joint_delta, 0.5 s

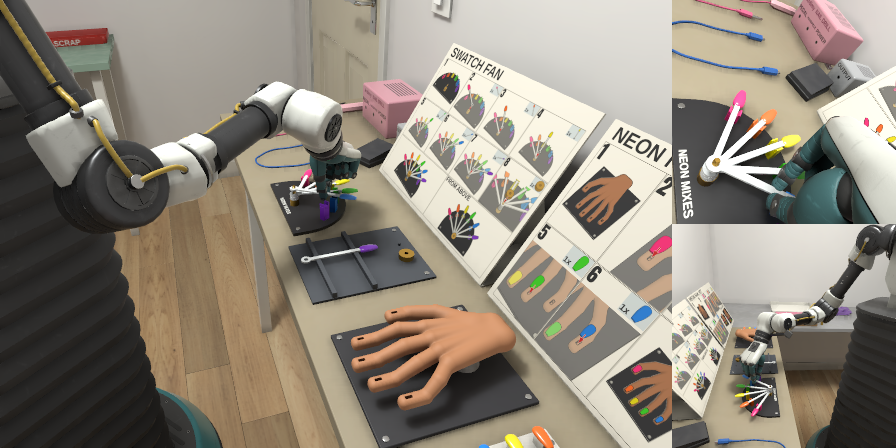R joints -1 25 98 37 -57 -9, 450 -324 829, 4 11 -99, 98 20 6, 0, tips 15 38 124, 16 55 126, 7 44 65, -10 42 58, -21 41 52. Torso joints 430. Base. Camera -253 -819 1299, 70 47 -54, 56 -83 0

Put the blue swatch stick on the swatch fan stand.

R503495483502510488500t501509497i501491497m500500500r500500500l501499501 B500500500
